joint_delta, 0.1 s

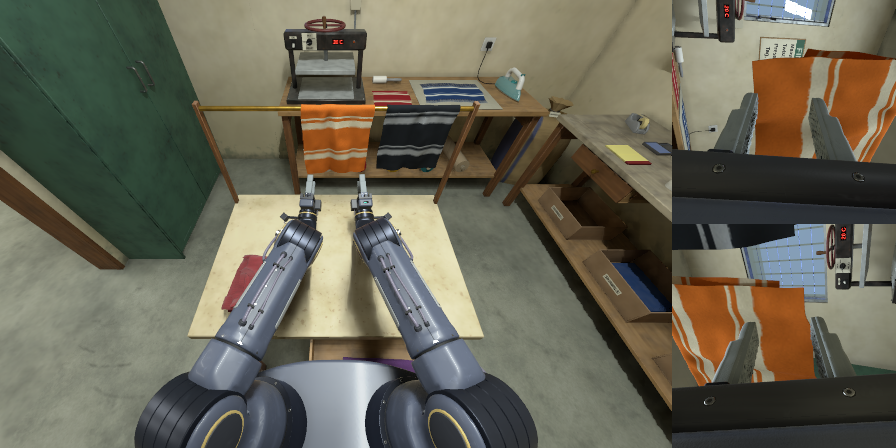R joints -18 97 -36 55 21 -76 -84, 779 -94 980, 91 5 40, 40 5 -92, 43. L joints -19 98 -39 55 23 -75 -81, 779 92 978, 92 -7 39, -39 5 92, 42. Torso joints 589. Base. Head 0 50. Camera 53 0 1599, 64 0 -77, 0 -100 0

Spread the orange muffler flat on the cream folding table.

R514529489461502495472501 L517530489457504492470500 E500500
